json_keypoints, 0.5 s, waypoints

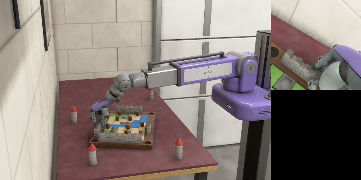R 768 40 51, 2 2 -100, 96 -28 1, 10, tips 15 35 122, 24 61 122, 6 60 123, -8 29 64, -17 31 56. Base. Camera 910 1408 672, -21 -92 -32, -97 23 -1
{"arm": {"points": [765.6, 37.8, 170.8, 753.1, 44.2, 50.7, 782.2, 35.5, 51.0], "thumb": [15.2, 34.8, 122.0], "index": [23.5, 60.6, 122.3], "middle": [6.1, 59.7, 122.5], "ring": [-7.5, 28.8, 64.5], "little": [-16.6, 31.0, 56.3]}, "base": [0.0, 0.0, 0.000]}

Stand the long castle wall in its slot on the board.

{"arm": {"points": [765.5, 37.6, 171.4, 748.7, 45.3, 51.3, 786.4, 34.1, 51.7], "thumb": [15.1, 28.4, 121.9], "index": [23.7, 66.6, 122.3], "middle": [6.0, 66.0, 122.7], "ring": [-7.6, 28.8, 65.8], "little": [-16.6, 31.0, 57.5]}}
